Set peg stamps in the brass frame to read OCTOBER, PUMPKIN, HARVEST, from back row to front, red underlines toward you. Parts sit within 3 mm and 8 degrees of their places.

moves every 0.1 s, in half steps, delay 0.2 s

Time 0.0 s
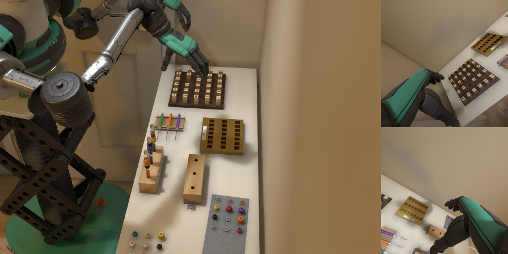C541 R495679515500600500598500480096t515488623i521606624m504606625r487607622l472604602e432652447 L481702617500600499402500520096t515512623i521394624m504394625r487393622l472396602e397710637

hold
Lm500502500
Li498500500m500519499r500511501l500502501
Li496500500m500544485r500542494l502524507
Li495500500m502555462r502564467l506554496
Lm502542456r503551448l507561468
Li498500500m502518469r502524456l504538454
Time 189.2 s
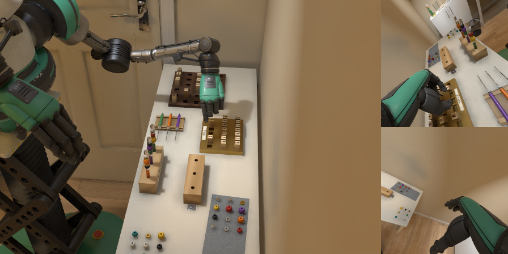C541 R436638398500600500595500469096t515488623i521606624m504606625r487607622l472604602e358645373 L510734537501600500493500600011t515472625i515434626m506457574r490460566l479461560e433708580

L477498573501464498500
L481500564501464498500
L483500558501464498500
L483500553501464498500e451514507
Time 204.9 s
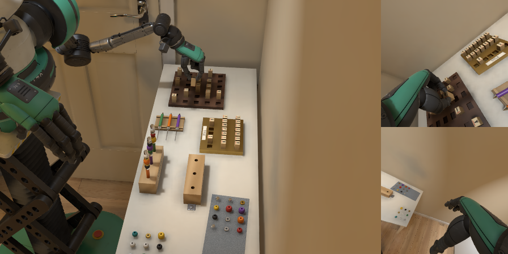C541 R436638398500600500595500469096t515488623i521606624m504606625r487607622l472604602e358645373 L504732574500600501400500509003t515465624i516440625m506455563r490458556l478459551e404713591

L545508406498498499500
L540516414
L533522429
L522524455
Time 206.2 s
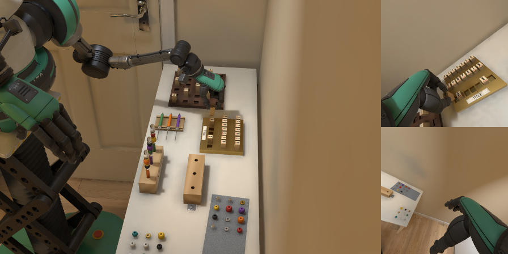C541 R436638398500600500595500469096t515488623i521606624m504606625r487607622l472604602e358645373 L517739546501600500400501509003t515465624i516440625m506455563r490458556l478458550e417716580

L500526500
L500522500
L500516500
L499512502
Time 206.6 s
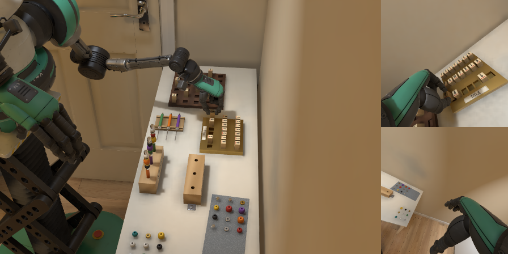C541 R436638398500600500595500469096t515488623i521606624m504606625r487607622l472604602e358645373 L517745546503600500400503509003t515465624i516440625m506455563r490458556l478458550e415717580

L499506502
L500502500
hold
hold
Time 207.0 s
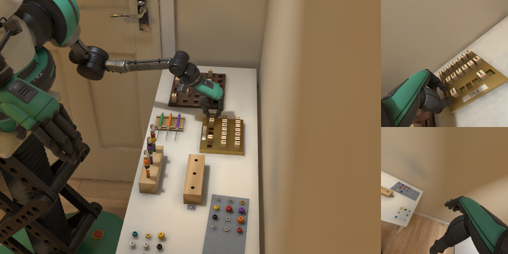C541 R436638398500600500595500469096t515488623i521606624m504606625r487607622l472604602e358645373 L517747546503600500400503509003t515465624i516440625m506455563r490458556l478458550e414717580

L500502500t501490497i501510497
L500506500t500497499i500503499
L500508500t500501500i500499500
L500506500t500501500i500499500
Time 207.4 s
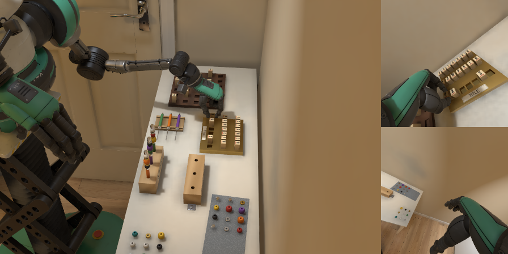C541 R436638398500600500595500469096t515488623i521606624m504606625r487607622l472604602e358645373 L517747546503600500400503509003t515465624i516439625m506455563r490458556l478458550e414717580

Lt500502500i500498500
Lt500502500i500498500
Lt500504500i500496500
L500496500t500504500i500497500m500500502r500501502l500501501
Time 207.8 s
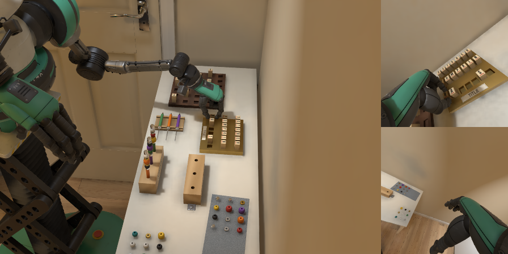C541 R436638398500600500595500469096t515488623i521606624m504606625r487607622l472604602e358645373 L517748546503600500400503509007t515468624i516437625m506455563r490458556l478458550e414717580

L500480500501500503500m500500504r500501504l500501503
L500464504501500506500t500502500m500501504l501502506
L501454522m500501507r500501506l500500504
L501454543l500500502
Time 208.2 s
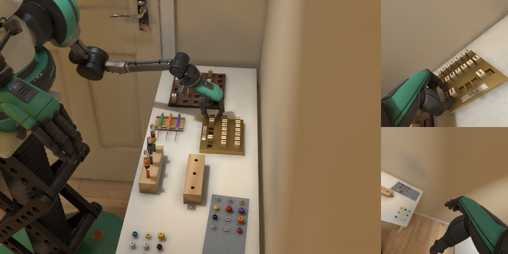C541 R436638398500600500595500469096t515488623i521606624m504606625r487607622l472604602e358645373 L517746546502600500400502509012t515472624i516434625m506456566r490459558l478459552e416716580

L498466574m500500505r500500504l500500502
L498482600r500500502
L499492615m500500502r500500502e478484538
L497496617m500500502l500500502
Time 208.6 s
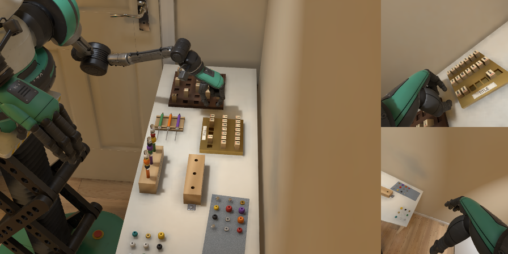C541 R436638398500600500595500469096t515488623i521606624m504606625r487607622l472604602e358645373 L517738557501600500400501509012t515472624i516433625m506457572r490459564l478460556e415713587

L497500614r500500501
L497502614
L499506606l501501501
L499512592
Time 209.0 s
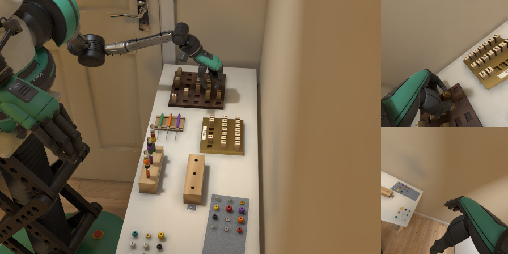C541 R436638398500600500595500469096t515488623i521606624m504606625r487607622l472604602e358645373 L517738580500600500400500509012t515472624i516433625m506457574r490459565l478460559e411710594

L499520561
L498520534
L500514512
hold
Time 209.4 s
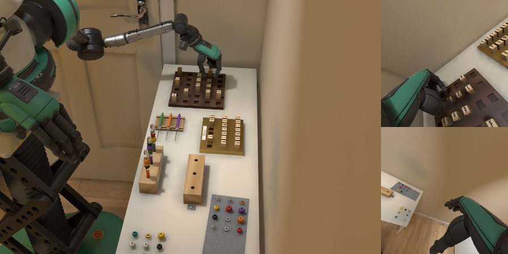C541 R436638398500600500595500469096t515488623i521606624m504606625r487607622l472604602e358645373 L516741597500600500400500509012t515472624i516433625m506457574r490459566l479461559e410708596

L500500500
hold
hold
hold
L498506499
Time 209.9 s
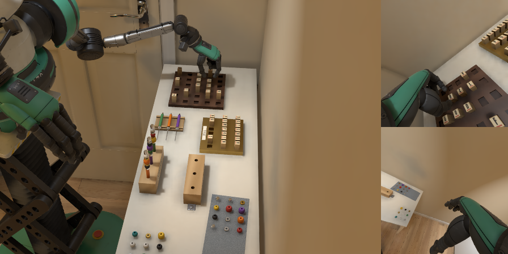C541 R436638398500600500595500469096t515488623i521606624m504606625r487607622l472604602e358645373 L516742598500600500400500509012t515472624i516434625m506457574r490459566l479461559e410708596

L499514497
L499520497
L500520500
L499518502
L498514499
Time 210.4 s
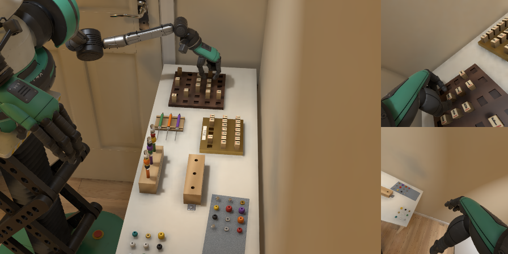C541 R436638398500600500595500469096t515488623i521606624m504606625r487607622l472604602e358645373 L516745597500600500400500509012t515472624i516433625m506457574r490459566l479461559e409709596

L498508499
L500504500
L500502500
hold
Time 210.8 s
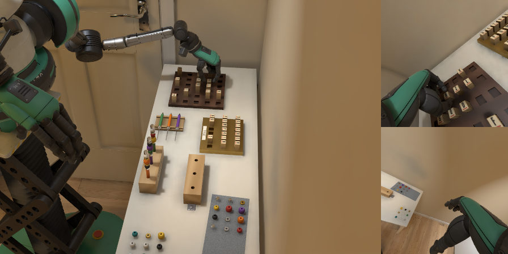C541 R436638398500600500595500469096t515488623i521606624m504606625r487607622l472604602e358645373 L516748597500600500400500509012t515472624i516434625m506457574r490459566l479461559e409709595

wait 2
Lt500497500i499502500
Lt500495500i500504500
Li500504500
Lt500496500i500505500
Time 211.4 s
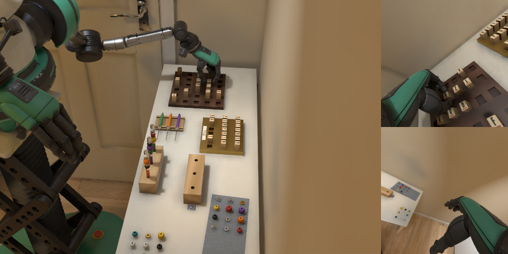C541 R436638398500600500595500469096t515488623i521606624m504606625r487607622l472604602e358645373 L516748597500600500400500509009t515470624i515435625m506457574r490459566l479461559e409709595

Lt500496500i500505500
Lt500496500i501505500
Lt500497499i500503499
Lt501492497i502508497m500500498r500500498l500500498
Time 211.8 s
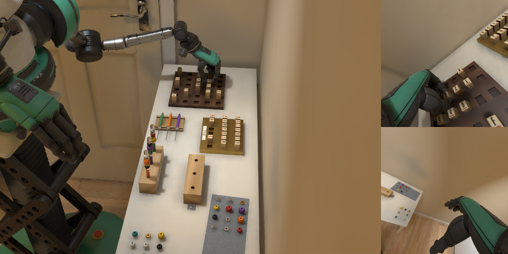C541 R436638398500600500595500469096t515488623i521606624m504606625r487607622l472604602e358645373 L516748597500600500400500509004t515467625i515439626m506457574r490459566l479461559e409709595

Lt501487495i502513495m500500497r500500497
Lt501486495i502513495m500500497l501500497
L500498500i502513496m500500497r500500497
L500490500m500500497r500500497l501499497
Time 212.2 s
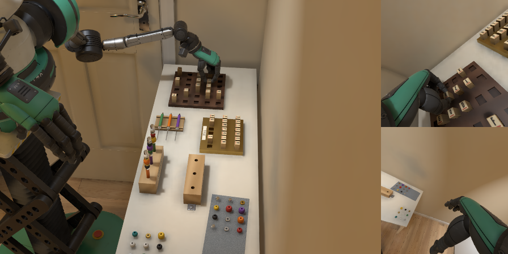C541 R436638398500600500595500469096t515488623i521606624m504606625r487607622l472604602e358645373 L516748597500600500400500509003t515466624i516440625m506457572r491459563l479461557e409709595

L500476500m500500497
L500456500i502514495m500500497r499500497l500500498
L500440496t502487496m500500497l500500498
L500438474m500500497r500499497l500500498
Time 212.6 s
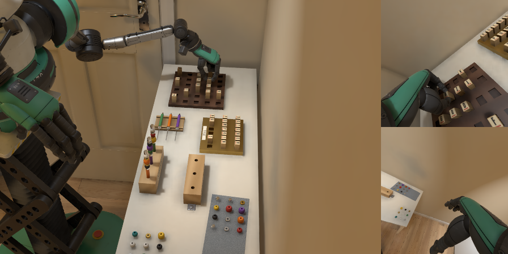C541 R436638398500600500595500469096t515488623i521606624m504606625r487607622l472604602e358645373 L516744597500600500400500509003t515466624i516440626m506456568r490459560l479460554e409708596

L500450448
L500470417m500500497r500499498l500499498
L502484400
L501496390
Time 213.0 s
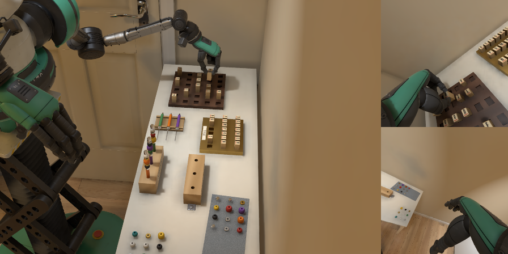C541 R436638398500600500595500469096t515488623i521606624m504606625r487607622l472604602e358645373 L516733588501600500400500509003t515466624i516440625m507456565r490459557l479460552e411708596

L501498390m500499499r499499499l500499499
L499500388
L501500390
L501502390
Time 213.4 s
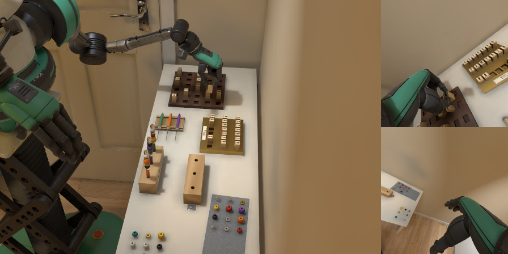C541 R436638398500600500595500469096t515488623i521606624m504606625r487607622l472604602e358645373 L516733565500600501400500509003t515466624i516440625m507456563r490458556l478459551e415711590

L501506390497500501500
L500512398
L501518416
L501522446
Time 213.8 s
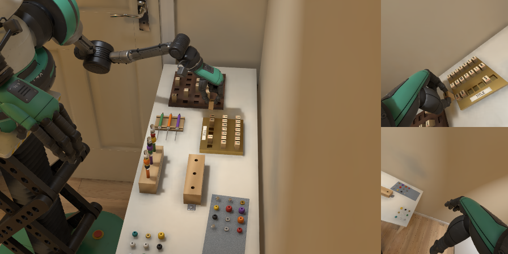C541 R436638398500600500595500469096t515488623i521606624m504606625r487607622l472604602e358645373 L516734543500600500400500509003t515466624i516440625m507455563r490458556l478458551e420714581

L498522473
L498514492
hold
hold
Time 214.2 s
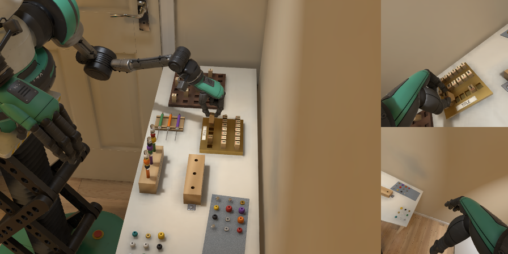C541 R436638398500600500595500469096t515488623i521606624m504606625r487607622l472604602e358645373 L516738535500600500400500509003t515466624i516440625m507455563r490458556l478458551e421716577

hold
L501508503501498498500
L501518503500498496500
L499526502
L499528502499498497500t503487496r500499500
